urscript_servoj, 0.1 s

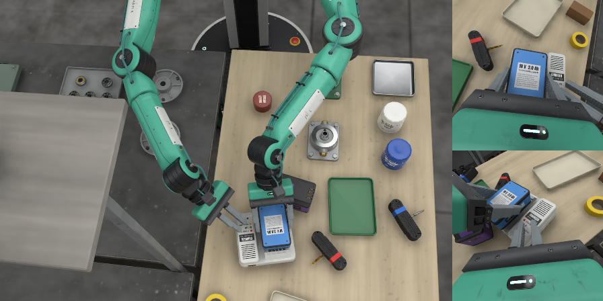R joints 79 12 -70 39 -79 46 -40, 911 -45 77, 49 65 -58, 80 -61 0, 14. L joints 90 3 -96 43 60 -57 54, 918 46 83, 68 4 -73, 6 -100 0, 75. Torso joints 501. Camera 1229 27 1318, -39 -7 -92, 3 100 -9
servoj([1.3798, 0.2155, -1.2204, 0.6892, -1.3723, 0.8057, -0.7060]) # right
rq_move(223) # right
servoj([1.5746, 0.0608, -1.6670, 0.7450, 1.0517, -0.9891, 0.9457]) # left
rq_move(81) # left
set_torso([0.501])

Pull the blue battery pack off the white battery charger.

servoj([1.3779, 0.2145, -1.2238, 0.6890, -1.3812, 0.7855, -0.6926]) # right
servoj([1.5706, 0.0577, -1.6592, 0.7303, 1.0627, -0.9748, 0.9098]) # left
rq_move(105) # left
